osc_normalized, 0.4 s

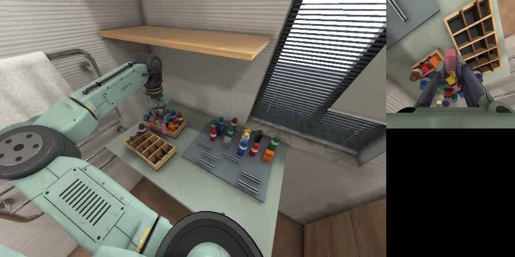R 649 292 152, 0 0 -100, -68 73 0, 22. Base. Camera 236 22 545, 70 19 -69, 26 -96 0

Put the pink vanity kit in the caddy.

[-0.388, 0.435, -0.023, 0.002, 0.001, 0.439, 0.75, 0.000, 0.000, 0.000]
